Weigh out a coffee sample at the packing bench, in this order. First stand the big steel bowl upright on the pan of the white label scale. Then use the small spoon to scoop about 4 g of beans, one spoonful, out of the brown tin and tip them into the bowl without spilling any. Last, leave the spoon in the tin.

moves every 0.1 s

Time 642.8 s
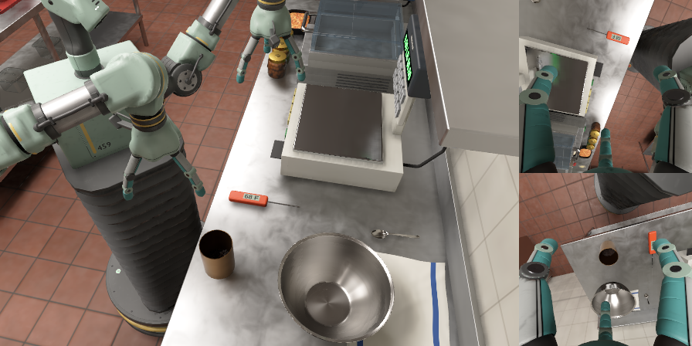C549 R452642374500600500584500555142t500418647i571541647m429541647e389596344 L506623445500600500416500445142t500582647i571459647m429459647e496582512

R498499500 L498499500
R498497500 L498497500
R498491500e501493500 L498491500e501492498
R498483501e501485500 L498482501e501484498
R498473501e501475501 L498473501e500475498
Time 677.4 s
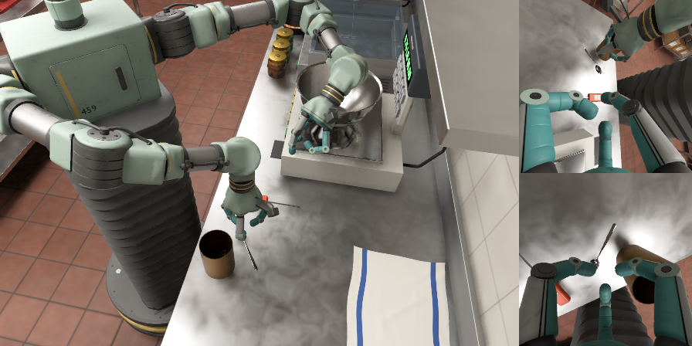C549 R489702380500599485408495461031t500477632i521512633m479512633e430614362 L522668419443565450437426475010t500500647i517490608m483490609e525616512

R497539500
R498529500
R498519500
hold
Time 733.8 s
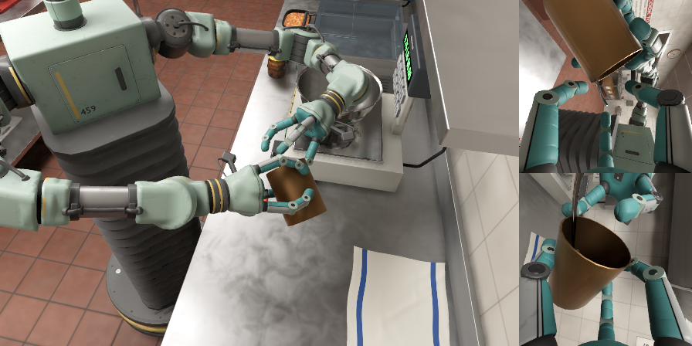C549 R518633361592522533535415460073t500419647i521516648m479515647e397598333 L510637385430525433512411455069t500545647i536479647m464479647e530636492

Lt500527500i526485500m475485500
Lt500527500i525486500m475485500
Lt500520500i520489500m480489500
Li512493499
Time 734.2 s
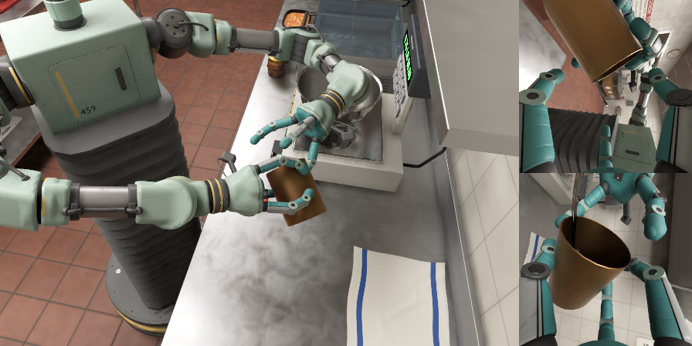C549 R518633361592522533535415460073t500419647i521516648m479515647e397598333 L510637385430525433512411455138t500578647i566462647m434461647e530636492

hold
Lt500501500
hold
hold
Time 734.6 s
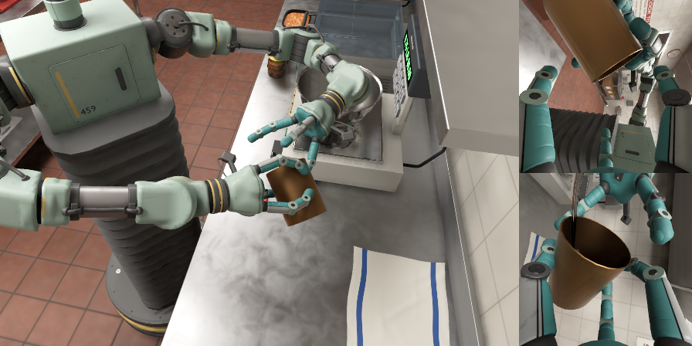C549 R518633361592522533535415460073t500419647i521516648m479515647e397598333 L510637385430525433512411455142t500582647i571459647m429459647e530636492

hold
hold
hold
hold
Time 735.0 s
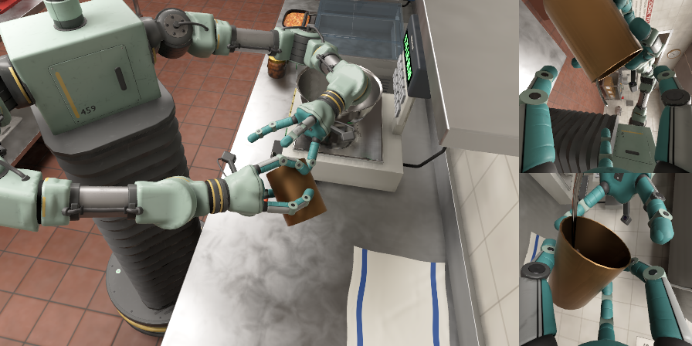C549 R518633361592522533535415460073t500419647i521516648m479515647e397598333 L510637385430525433512411455142t500582647i571459647m429459647e530636492

hold
L499498502
L502497504
L506495509
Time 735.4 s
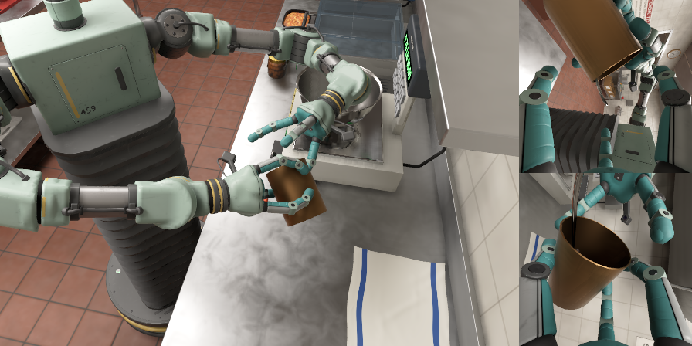C549 R518633361592522533535415460073t500419647i521516648m479515647e397598333 L510637386430525433512411455142t500582647i571459647m429459647e530635492

L510493513
L514487519
L516480523
L518470528
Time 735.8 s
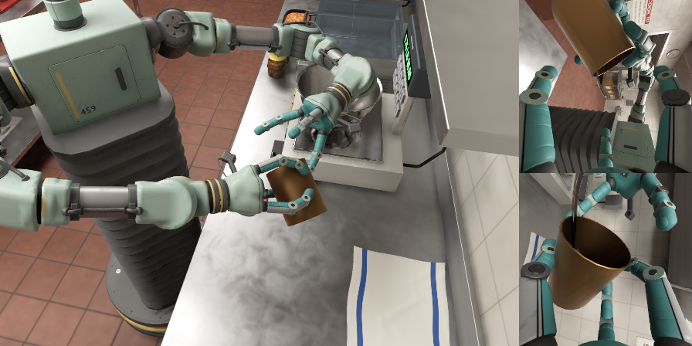C549 R518633361592522533535415460073t500419647i521516648m479515647e397598333 L514634390431525433512411455142t500582647i571459647m429459647e530633495

R496500501501501500500 L518461530
R493505501503501500500 L516457530
R487513501506502501500 L514457527
R479524501511504503500 L510464522
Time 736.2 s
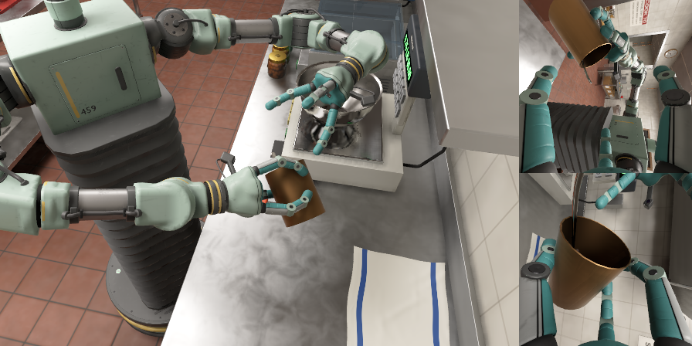C549 R518633361592522533535416458073t500419647i521516648m479515647e396601332 L520624398431525432512411455142t500582647i571459647m429459647e530627499

R472536501516505504500 L507472517
R464547500521507506500 L503482511
R458555500525508507500
R454559500527509508500
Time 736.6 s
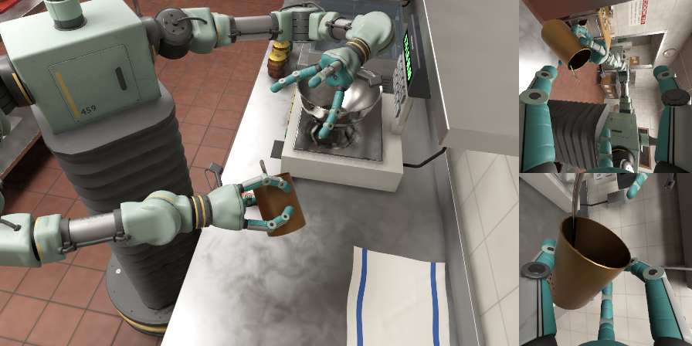C549 R509647361593521531536428440073t500419647i521516648m479515647e386624326 L523616403431525433512411455142t500582647i571459647m429459647e529624501

R453561500527509508500
R453562501527509508500
R453562501527509507500
R453563501528509507500
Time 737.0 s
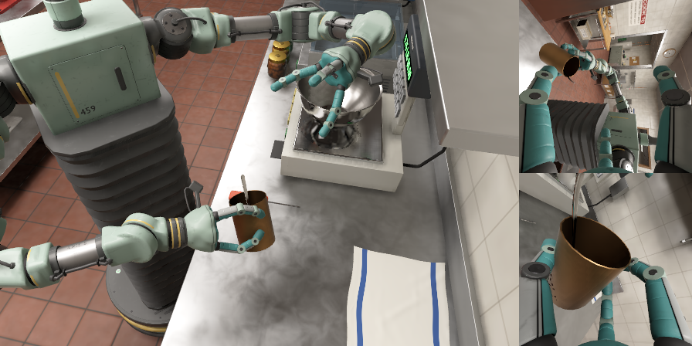C549 R495666361594520528534452420073t500419647i521516648m479515647e371651329 L523616403430525433512411455142t500582647i571459647m429459647e529624501

R453563500528509508500
R454562500527509508500
R456561500526509508500
R461558500523508506500
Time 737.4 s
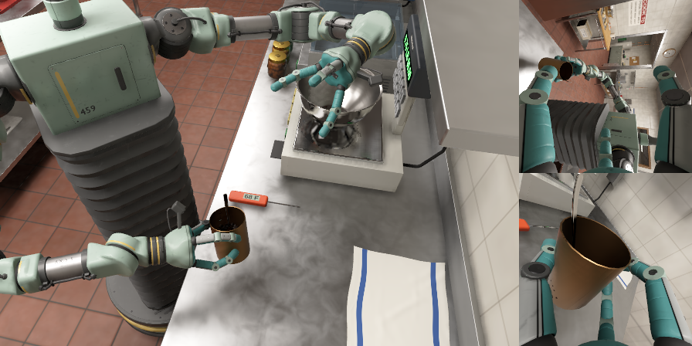C549 R481686360595520525529480406073t500419647i521516648m479515647e356666335 L523616403430525433512411455142t500582647i571459647m429459647e529624501

R468555501519507505500
R477548501513505504500
R485541500508503503500
R492531501
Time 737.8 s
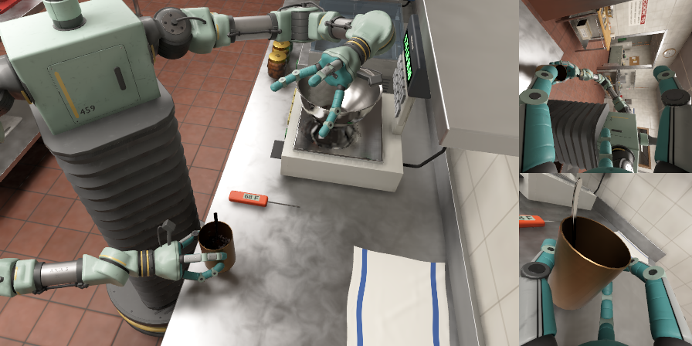C549 R473702360595521522523497403073t500419647i521516648m479515647e350670338 L522616403430525433512411455142t500582647i571459647m429459647e529624500

R496523500
R498515501
R498509501
R498504501
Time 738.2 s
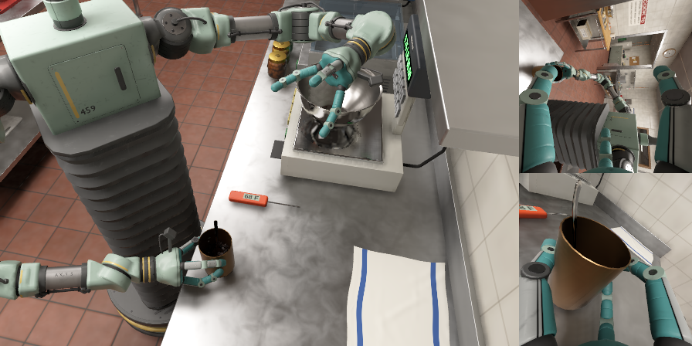C549 R473708360595521522523499403073t500419647i521516648m479515647e352668337 L523616403430525433512411455142t500582647i571459647m429459647e529624500

hold
hold
hold
hold
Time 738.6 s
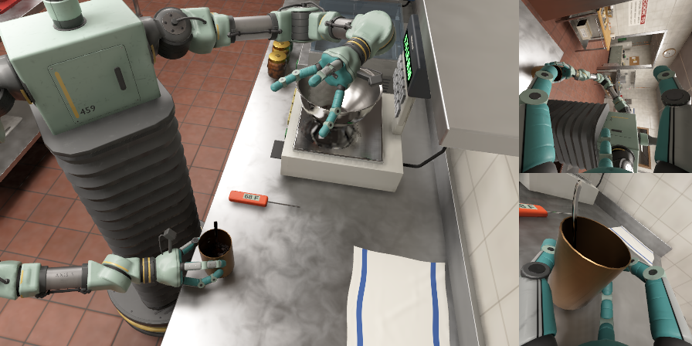C549 R473709360595521522523499403073t500419647i521516648m479515647e352668337 L523616403430525433512411455142t500582647i571459647m429459647e529624500

hold
hold
R499498500
hold
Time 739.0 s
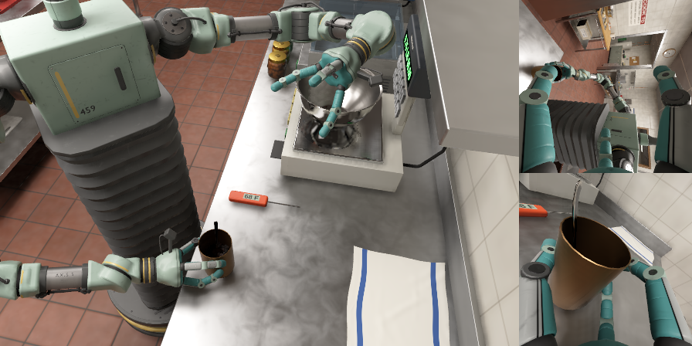C549 R473709360595521522523499403073t500419647i521516648m479515647e353668337 L523616403430525433512411455142t500582647i571459647m429459647e529624500

hold
hold
R499498501501500500500
hold
